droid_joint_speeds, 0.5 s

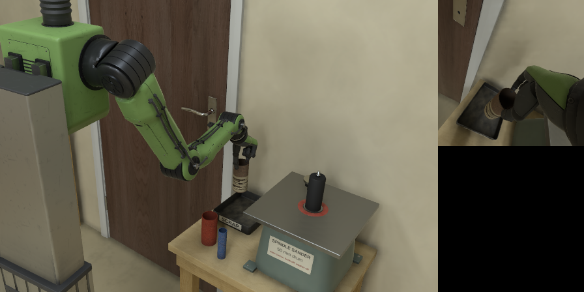R joints 23 6 75 -62 9, 616 -222 252, -1 0 -100, 98 -17 -1, 32, tips 15 14 124, 15 77 125, 7 45 63, -10 43 56. Torso joints 893. Base. Camera -687 -791 1057, 79 40 -46, 47 -88 4

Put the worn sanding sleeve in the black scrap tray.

[0.09, -0.03, -0.72, 0.65, -0.04, 0.82, 0.000, 0.000, 0.000, 0.000, 0.000, 0.000, 0.000, 0.000, 0.000, 0.000, 0.000, 0.000, 0.000, 0.000, 0.000, 0.000]
